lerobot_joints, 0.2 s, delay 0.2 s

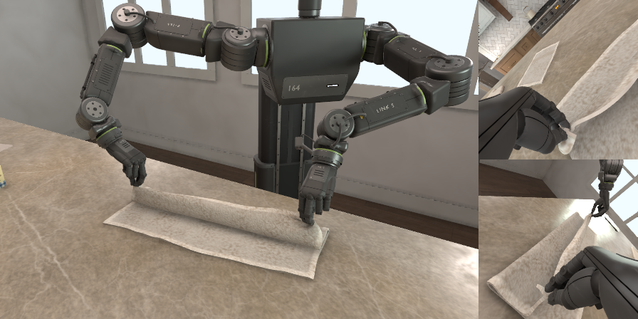R joints 57 119 -103 102 149 -52 -114, 193 -518 985, 0 -1 -100, 52 85 0, 0, tips 9 32 105, 20 39 104, 6 45 106, -9 36 47, -18 35 43. L joints 81 5 -105 94 45 -54 65, 464 -147 985, 1 0 -100, -74 67 -1, 0, tips 11 -36 103, 20 -45 105, 5 -46 105, -9 -36 47, -18 -35 43. Torso joints 838. Camera 1087 -430 1404, -90 19 -39, 21 98 -1
{"right_j1.pos": 57.4, "right_j2.pos": 118.9, "right_j3.pos": -102.6, "right_j4.pos": 101.7, "right_j5.pos": 148.6, "right_j6.pos": -51.7, "right_j7.pos": -114.4, "right_grip.pos": 0, "right_thumb_x.pos": 8.9, "right_thumb_y.pos": 32.0, "right_thumb_z.pos": 105.2, "right_index_x.pos": 20.2, "right_index_y.pos": 38.6, "right_index_z.pos": 104.4, "right_middle_x.pos": 5.5, "right_middle_y.pos": 44.8, "right_middle_z.pos": 106.3, "right_ring_x.pos": -8.9, "right_ring_y.pos": 35.8, "right_ring_z.pos": 46.6, "right_little_x.pos": -18.3, "right_little_y.pos": 35.0, "right_little_z.pos": 42.6, "left_j1.pos": 81.1, "left_j2.pos": 5.3, "left_j3.pos": -105.1, "left_j4.pos": 93.7, "left_j5.pos": 45.0, "left_j6.pos": -53.6, "left_j7.pos": 64.7, "left_grip.pos": 0, "left_thumb_x.pos": 11.1, "left_thumb_y.pos": -36.4, "left_thumb_z.pos": 102.6, "left_index_x.pos": 20.0, "left_index_y.pos": -44.5, "left_index_z.pos": 104.9, "left_middle_x.pos": 5.1, "left_middle_y.pos": -46.2, "left_middle_z.pos": 105.1, "left_ring_x.pos": -8.5, "left_ring_y.pos": -35.8, "left_ring_z.pos": 46.7, "left_little_x.pos": -18.1, "left_little_y.pos": -34.7, "left_little_z.pos": 42.8, "t1.pos": 838.1}

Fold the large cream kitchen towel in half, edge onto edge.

{"right_j1.pos": 56.1, "right_j2.pos": 124.2, "right_j3.pos": -98.0, "right_j4.pos": 106.0, "right_j5.pos": 147.3, "right_j6.pos": -54.9, "right_j7.pos": -111.5, "right_grip.pos": 0, "right_thumb_x.pos": 20.5, "right_thumb_y.pos": 78.3, "right_thumb_z.pos": 72.8, "right_index_x.pos": 11.3, "right_index_y.pos": 18.3, "right_index_z.pos": 91.3, "right_middle_x.pos": 2.4, "right_middle_y.pos": 21.3, "right_middle_z.pos": 89.9, "right_ring_x.pos": -9.0, "right_ring_y.pos": 36.0, "right_ring_z.pos": 46.3, "right_little_x.pos": -17.8, "right_little_y.pos": 34.2, "right_little_z.pos": 43.3, "left_j1.pos": 84.4, "left_j2.pos": 9.4, "left_j3.pos": -103.1, "left_j4.pos": 103.7, "left_j5.pos": 46.5, "left_j6.pos": -59.0, "left_j7.pos": 67.2, "left_grip.pos": 0, "left_thumb_x.pos": 19.5, "left_thumb_y.pos": -72.0, "left_thumb_z.pos": 77.2, "left_index_x.pos": 14.8, "left_index_y.pos": -23.6, "left_index_z.pos": 93.0, "left_middle_x.pos": 3.3, "left_middle_y.pos": -24.6, "left_middle_z.pos": 91.4, "left_ring_x.pos": -8.9, "left_ring_y.pos": -35.3, "left_ring_z.pos": 46.9, "left_little_x.pos": -17.8, "left_little_y.pos": -34.7, "left_little_z.pos": 42.9, "t1.pos": 837.8}
